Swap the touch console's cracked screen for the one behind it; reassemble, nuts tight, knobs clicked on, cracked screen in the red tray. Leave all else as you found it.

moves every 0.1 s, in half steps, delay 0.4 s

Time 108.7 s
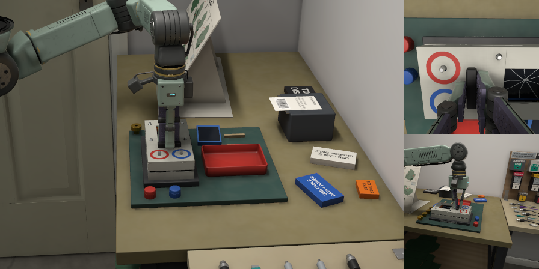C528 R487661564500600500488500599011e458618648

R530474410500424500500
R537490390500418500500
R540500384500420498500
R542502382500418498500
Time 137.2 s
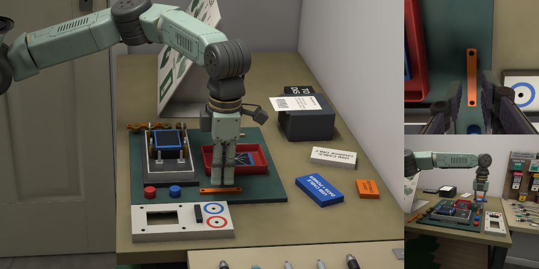C528 R514670542500600500511500401023e465615618

R500512500
R502526500
R502532500
R500526500500498500478
R500516500
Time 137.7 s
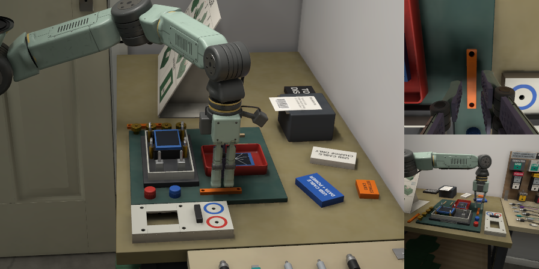C528 R514670542500600500511500401023e465615618

hold
R500502500
hold
hold
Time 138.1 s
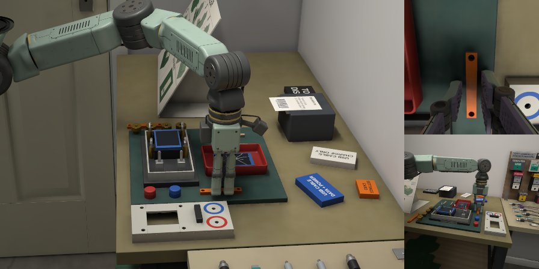C528 R514676542500600500511500401023e466618619

hold
hold
R500478500
R500450500
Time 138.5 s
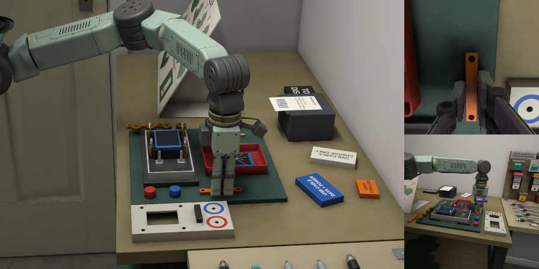C528 R514677542500600500512500401013e466618619

R500420502
R493410508
R472420526
R451444551500502500500
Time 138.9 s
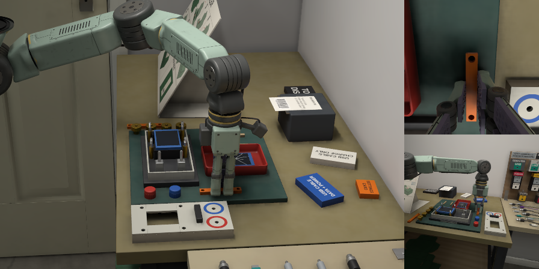C528 R514676543500600500512500401012e466617619

R433470572e482492595
R425488579e481508605
R423500581
R423502581
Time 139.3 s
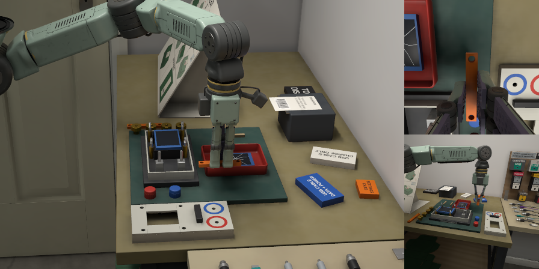C528 R511658546500600500512500401012e461608624

R429510574
R440520562
R463522538
R487516513
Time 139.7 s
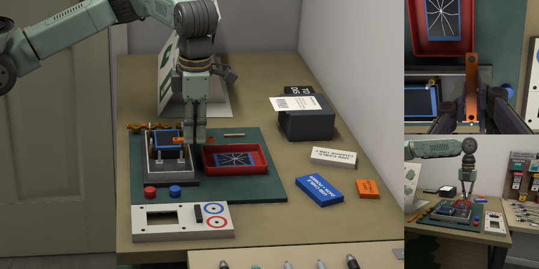C528 R498655560501600500511500401012e458608640

hold
R502504500
hold
hold
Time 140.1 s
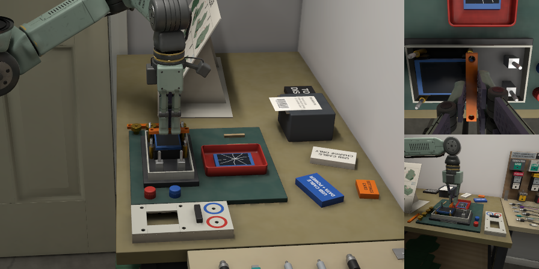C528 R486658572501600500511500401012e451608655

R500508498
R500514498500498500500
R500518500
R500514500
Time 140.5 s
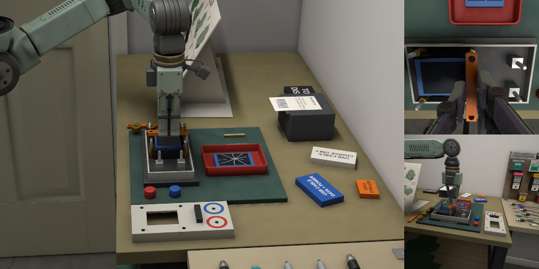C528 R486659572500600500511500401012e451608655

hold
hold
hold
R500508500
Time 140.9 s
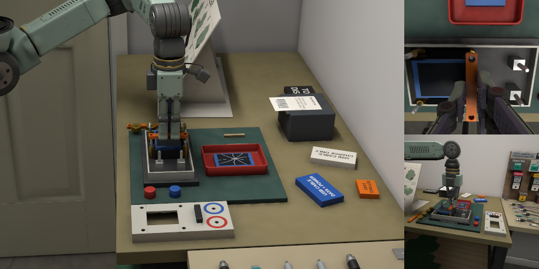C528 R486661572500600500512500401012e451609655

R500516500
R500522500
R500520500
R500512500
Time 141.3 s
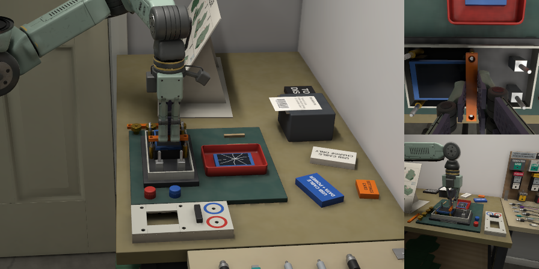C528 R486662572500600500512500401012e451609655

hold
hold
R500500500500500500510
R500500500500500500509
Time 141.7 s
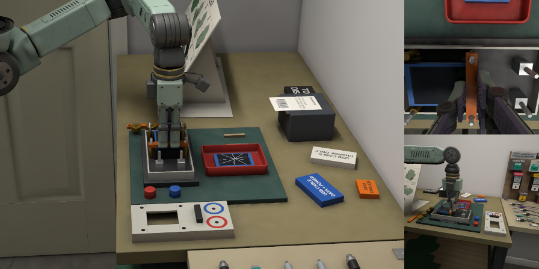C528 R486666572500600500512500401012e452611655

hold
hold
R500486500
R500462500
R493448520
